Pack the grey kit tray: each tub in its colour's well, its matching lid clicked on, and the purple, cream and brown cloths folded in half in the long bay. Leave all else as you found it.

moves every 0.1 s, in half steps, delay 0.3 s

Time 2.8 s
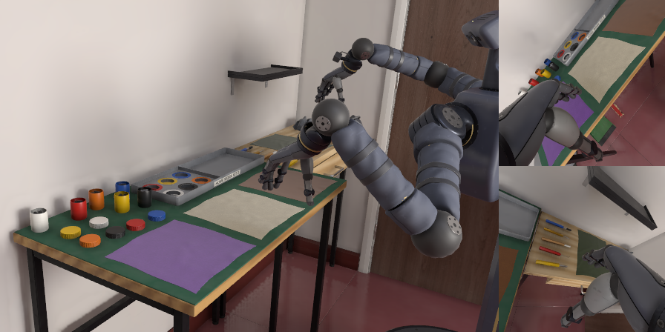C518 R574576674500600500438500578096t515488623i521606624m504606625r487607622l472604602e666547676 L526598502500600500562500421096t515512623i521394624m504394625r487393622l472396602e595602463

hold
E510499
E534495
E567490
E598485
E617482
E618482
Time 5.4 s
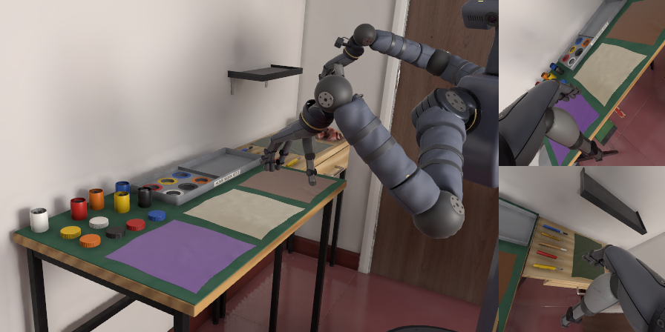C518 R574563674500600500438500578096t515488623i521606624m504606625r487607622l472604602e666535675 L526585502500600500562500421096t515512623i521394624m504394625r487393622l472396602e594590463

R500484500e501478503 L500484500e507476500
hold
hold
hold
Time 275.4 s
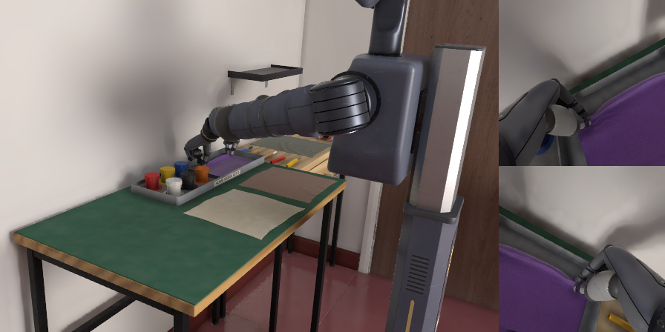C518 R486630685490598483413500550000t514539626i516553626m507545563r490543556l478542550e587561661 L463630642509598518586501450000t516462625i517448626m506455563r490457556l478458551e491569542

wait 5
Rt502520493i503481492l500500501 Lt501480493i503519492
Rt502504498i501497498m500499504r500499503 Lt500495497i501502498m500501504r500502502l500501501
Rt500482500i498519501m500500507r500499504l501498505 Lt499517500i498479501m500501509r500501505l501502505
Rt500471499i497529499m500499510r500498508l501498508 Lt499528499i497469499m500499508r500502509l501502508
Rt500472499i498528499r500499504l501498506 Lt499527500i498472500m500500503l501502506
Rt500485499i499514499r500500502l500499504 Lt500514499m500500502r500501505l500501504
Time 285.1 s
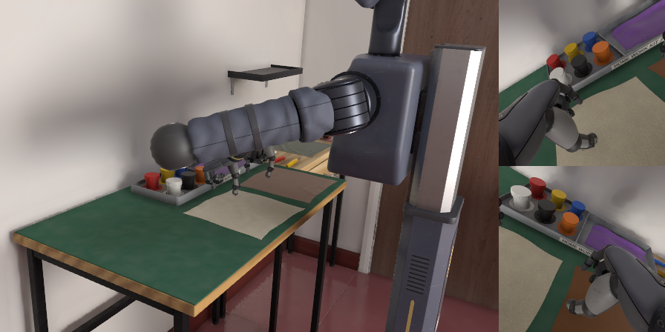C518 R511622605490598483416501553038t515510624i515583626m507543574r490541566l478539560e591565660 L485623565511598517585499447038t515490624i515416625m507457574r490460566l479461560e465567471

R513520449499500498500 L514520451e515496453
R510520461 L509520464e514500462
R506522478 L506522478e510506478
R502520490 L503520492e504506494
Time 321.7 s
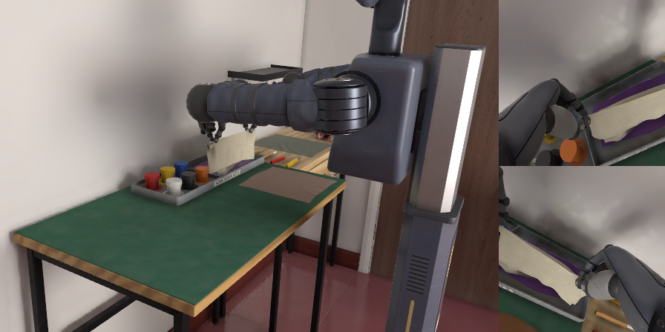C518 R505603667482598487414490550000t515549623i515564625m507545562r490543555l478542551e614544662 L474603630501597522586510450000t516460623i516446624m507455563r490457556l478458551e475555528

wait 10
L497500503
L493500505
R498498501 L492498508
L489498509
R498498501 L486496512
R498498501 L483496516
R498496501 L485498515
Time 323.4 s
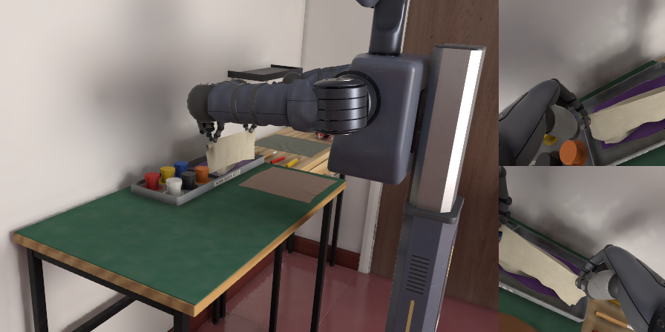C518 R505603667482598487414490550000t515549623i515564625m507545562r490543555l478542551e614544662 L473603631501597522586510450000t516460623i516446624m507455563r490457556l478458551e475555529

L488498512
L490498508
L494498507
hold
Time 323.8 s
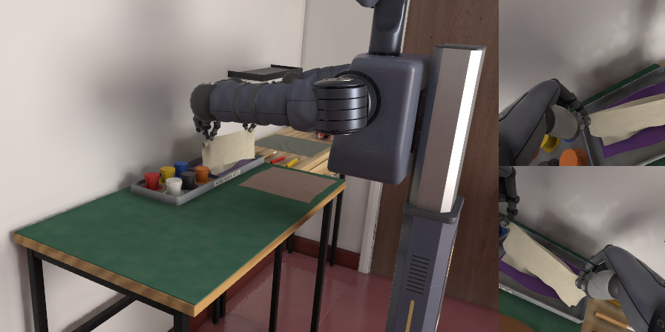C518 R505603668482598487414490550000t515549623i515564625m507545562r490543555l478542551e614544662 L469603634501598522586510450000t516460623i516446624m507455563r490457556l478458551e477555531

hold
hold
hold
hold
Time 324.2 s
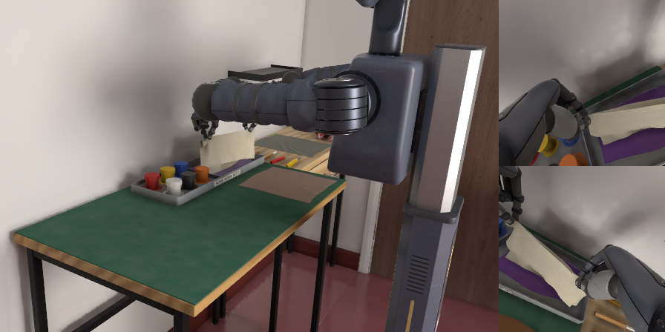C518 R505603668482598488414490550000t515549623i515564625m507545562r490543555l478542551e614544662 L468602636501598522586510450000t516460623i516446624m507455563r490457556l478458551e478555532

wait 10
L501500497
R502500499 L506502493
R503502497 L511504489
R505504496 L514506488
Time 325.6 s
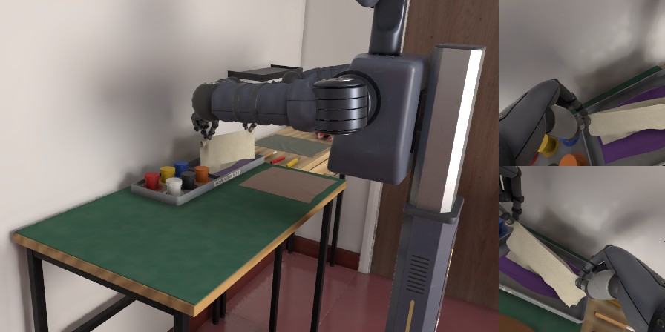C518 R505603668482598487414490550000t515549623i515564625m507545562r490543555l478542551e614544662 L468603636501597522586510450000t516460623i516446624m507455563r490457556l478458551e478555532

R507504495 L517506484
R507504497 L521506483
R507506497 L523504482
R505506496 L525502483
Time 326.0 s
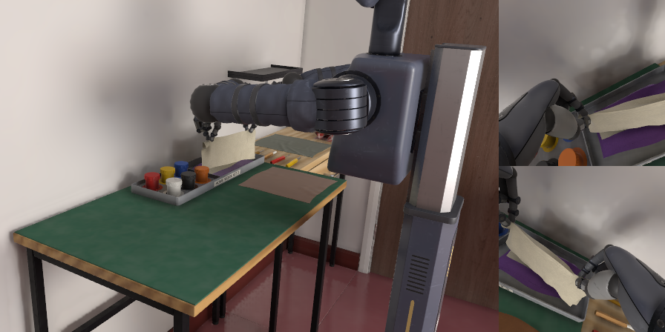C518 R506603667482598487414490550000t515549623i515564625m507545562r490543555l478542551e615544662 L471604633501597522586510450000t516460623i516446624m507455563r490457556l478458551e476556530

R501506497 L525502483
R498508501 L525502481e494498490
R494508502 L523502482e494496492
R493506503 L522502484e496498495
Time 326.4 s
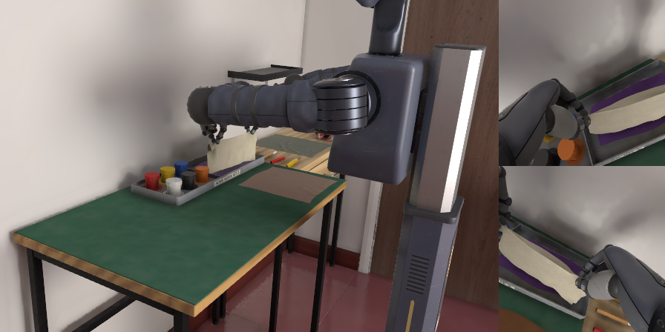C518 R507605666482597488414490550000t515549623i515564625m507545562r490543555l478542551e616545662 L476604629501597522586510450000t516460623i516446624m507455563r490457556l478458551e475557528

R493506505 L508506494
R492504506 L493508503
R491504504 L480506510
R491504504 L476506515
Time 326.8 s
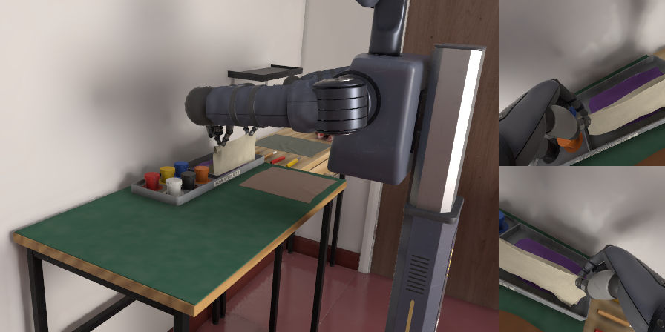C518 R505606667482598487414490550000t515549623i515564625m507545562r490543555l478542551e615545662 L480605626501597522586510450000t516460623i516446624m507455563r490457556l478458551e474556526

R493504505 L475504517
R493504505 L476504516
R493502503 L479502513
R494502502 L482502510
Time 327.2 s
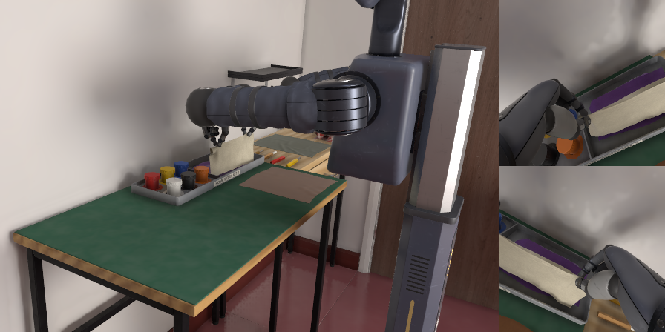C518 R503607668482598487414490550000t515549623i515564625m507545562r490543555l478542551e613545662 L476607629501598522586510450000t516460623i516446624m507455563r490457556l478458551e475557527

R496502502 L488502507
R496500502 L492500506
R498500501t501508497
L498500501
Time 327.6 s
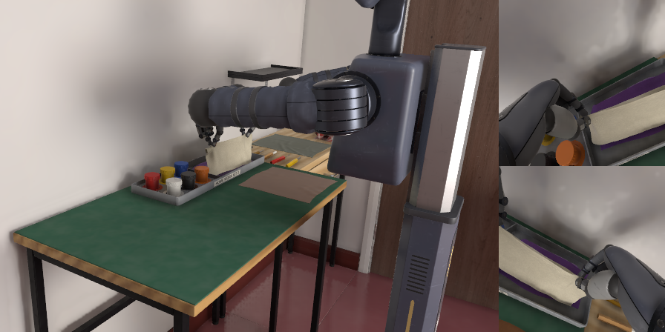C518 R502608669482598487414490550000t515549623i515564625m507545562r490543555l478542551e611545663 L472607632502598522586510450000t516460623i516446624m507455563r490457556l478458551e476558529

hold
hold
hold
hold
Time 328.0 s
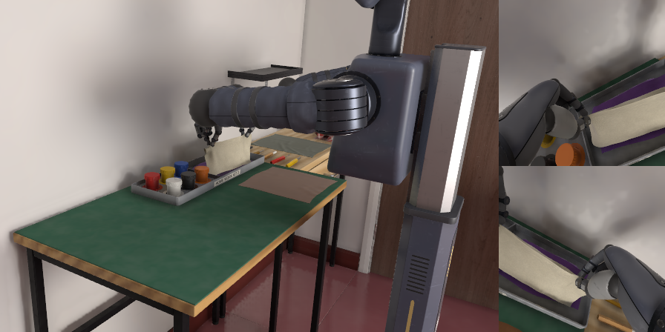C518 R502608669482597487414490550000t515549623i515564625m507545562r490543555l478542551e610546663 L471607632501598522586510450000t516460623i516446624m507455563r490457556l478458551e476558529

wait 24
R502496499 L501494497
R502492499 L503490497
R502486499 L505484496
R503484497 L508482494
R505480496 L512478493e495480498
R507478497 L515474489e494480496
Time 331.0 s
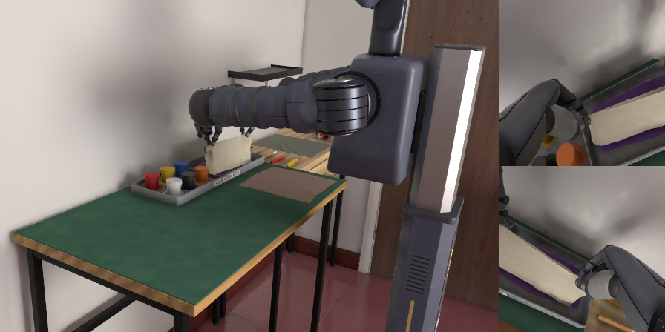C518 R502607669482598487414490550000t515549623i515564625m507545562r490543555l478542551e611545663 L471606632501597522586510450000t516460623i516446624m507455563r490457556l478458551e476557529

R509476496 L519474488
R509476496 L522480486
R510478494 L524482485
R514482492 L524484485
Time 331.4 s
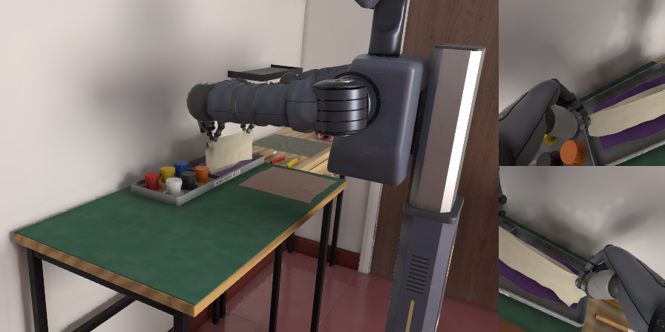C518 R503603669482598488414490550000t515549623i515564625m507545562r490543555l478542551e613545662 L474602630501597522586510450000t516460623i516446624m507455563r490457556l478458551e475554528

R516484491 L526490485
R516488491 L526498485
R511502491 L517510489
R505516496 L505520496
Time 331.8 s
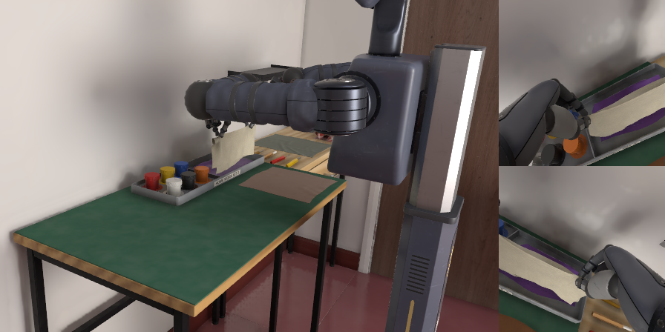C518 R506598667482598488414490550000t515549623i515564625m507545562r490543555l478542551e617544661 L479597627501597522586510450000t516460623i516446624m507455563r490457556l478458551e474553527

R494520502 L492522506
R488518507 L481518512e504504505
R488516507 L479512511e502496504
R490512506e486498504 L482508510e502498506
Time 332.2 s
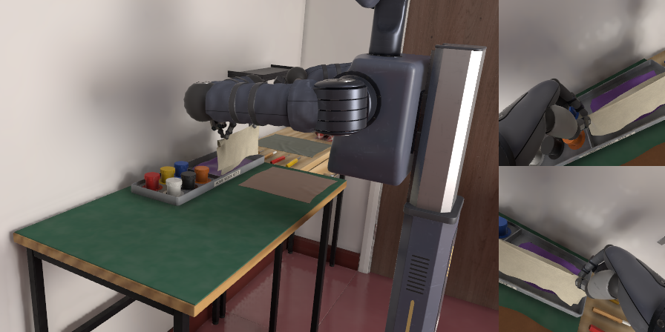C518 R508599666482597488414490550000t515549623i515564625m507545562r490543555l478542551e618544661 L482600625501597522586510450000t516460623i516446624m507455563r490457556l478458551e474555526

R491508504 L486506508
R493502503 L492504506
L494504502
R498500501
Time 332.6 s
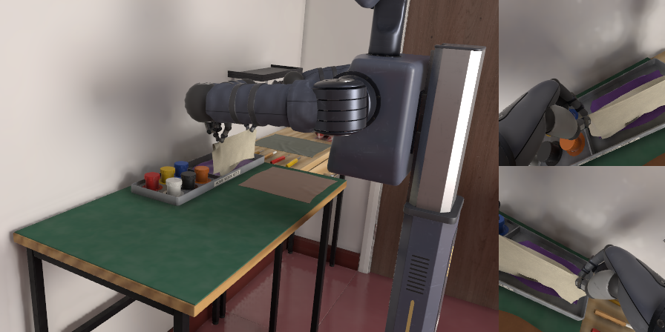C518 R505603667482597487414490550000t515549623i515564625m507545562r490543555l478542551e614544662 L478602628501598522586510450000t516460623i516446624m507455563r490457556l478458551e474554527

hold
hold
hold
hold
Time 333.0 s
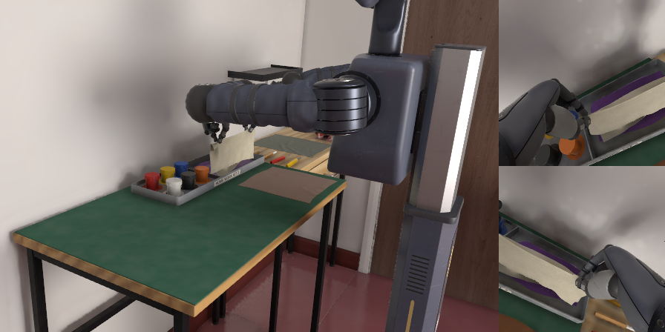C518 R505603668482598487414490550000t515549623i515564625m507545562r490543555l478542551e614544662 L477603629501598522586510450000t516460623i516446624m507455563r490457556l478458551e475555527

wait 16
R502500499
R504500498 L505500496
R507500495 L508500494
R512500493 L514500492
R514502492 L517500489
